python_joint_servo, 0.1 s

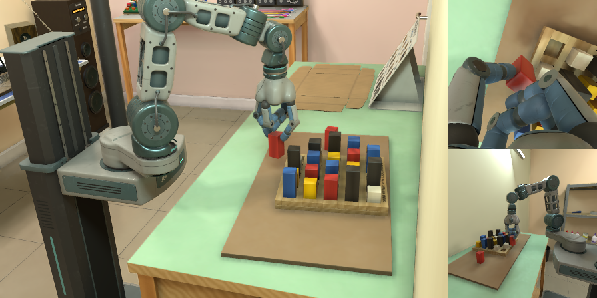R joints 31 -69 4 113 -1 63 57, 458 117 981, 0 0 -100, 95 -33 0, 28, tips 0 -25 158, -16 0 128, 0 22 158, 22 0 96. Torso joints 572. Base. Camera 803 -1115 1536, -34 84 -42, 94 35 -7
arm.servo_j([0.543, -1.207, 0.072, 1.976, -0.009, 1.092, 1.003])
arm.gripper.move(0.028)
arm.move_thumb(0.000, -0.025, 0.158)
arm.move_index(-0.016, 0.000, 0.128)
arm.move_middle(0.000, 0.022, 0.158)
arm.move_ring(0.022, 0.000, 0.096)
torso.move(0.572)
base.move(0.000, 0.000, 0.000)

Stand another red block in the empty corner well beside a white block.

arm.servo_j([0.501, -1.166, 0.128, 1.869, -0.011, 1.144, 0.840])
arm.gripper.move(0.013)
arm.move_thumb(0.000, -0.021, 0.156)
arm.move_index(-0.019, 0.000, 0.125)
arm.move_middle(0.000, 0.015, 0.155)
arm.move_ring(0.023, 0.000, 0.099)
